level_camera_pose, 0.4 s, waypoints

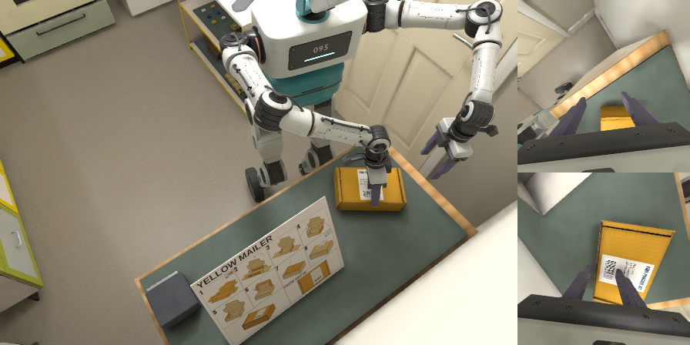R 345 1066 507, 17 97 -18, 4 18 98, 58. L 542 1037 603, -10 99 -1, 10 0 -99, 85. Base. Camera 1961, -2 87 49, 100 3 0
R586766377517597482504518598058 L635759401490599499510500401085 B500500500

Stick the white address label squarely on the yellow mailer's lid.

R586765384517598494503506600077 L636759400489599499510500401085
